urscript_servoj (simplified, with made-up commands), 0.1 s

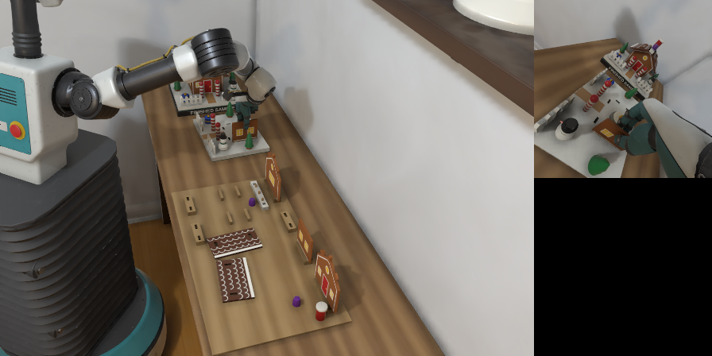R joints -16 121 103 153 -29 -63, 485 -406 77, 2 -1 -100, 70 71 1, 1, tips 15 38 125, 24 55 126, 6 54 126, -10 43 56, -22 42 51. Torso joints 185. Base. Camera -837 -992 955, 74 28 -60, 38 -93 3
servoj([-0.2718, 2.1082, 1.7937, 2.6693, -0.5109, -1.0925])
rq_move(252)
set_thumb([0.015, 0.038, 0.125])
set_index([0.024, 0.055, 0.126])
set_middle([0.006, 0.054, 0.126])
set_ring([-0.010, 0.043, 0.056])
set_little([-0.022, 0.042, 0.051])
set_torso([0.185])
set_base([0.000, 0.000, 0.0000])

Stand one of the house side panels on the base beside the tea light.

servoj([-0.2728, 2.1084, 1.7934, 2.6710, -0.5109, -1.0942])
rq_move(255)
set_thumb([0.015, 0.037, 0.125])
set_index([0.024, 0.056, 0.126])
set_middle([0.006, 0.055, 0.126])
set_little([-0.021, 0.041, 0.052])
set_base([0.000, 0.000, 0.0002])
